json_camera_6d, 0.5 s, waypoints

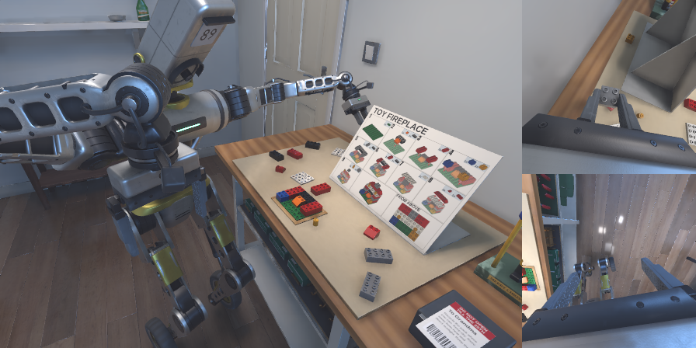R -145 82 447, -1 85 52, -69 37 -62, 110. L 428 -195 1151, 42 90 -9, -79 32 -52, 31. Base. Camera 588, 1 -85 -52
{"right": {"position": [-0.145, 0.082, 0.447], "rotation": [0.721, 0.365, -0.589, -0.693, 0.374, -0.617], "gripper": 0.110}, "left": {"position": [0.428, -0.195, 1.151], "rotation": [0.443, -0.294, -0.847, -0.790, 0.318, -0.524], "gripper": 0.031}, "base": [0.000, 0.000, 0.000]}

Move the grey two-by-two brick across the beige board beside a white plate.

{"right": {"position": [-0.145, 0.082, 0.447], "rotation": [0.721, 0.365, -0.589, -0.693, 0.374, -0.617], "gripper": 0.110}, "left": {"position": [0.345, -0.304, 1.233], "rotation": [0.534, -0.335, -0.776, -0.677, 0.380, -0.630], "gripper": 0.018}, "base": [0.000, 0.000, 0.000]}
